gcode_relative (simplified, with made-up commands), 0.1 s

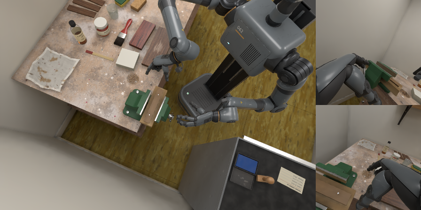R 533 -139 1052, 27 19 -94, 53 -85 -1, 63, tips 17 -8 123, 28 100 125, 6 44 75, -13 40 67. L 504 87 997, 34 -85 -39, -93 -27 -24, 96, tips 17 13 122, 29 -106 123, 6 -107 125, -18 -107 121. Camera 774 172 1853, -19 -21 -96, -84 55 4

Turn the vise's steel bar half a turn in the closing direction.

T1 G91 G1 X0.0 Y0.0 Z0.0 A0.0 B0.0 C0.0 S63.5
T2 G91 G1 X-4.8 Y-5.3 Z-11.3 A-3.2 B-1.2 C0.3 S96.0
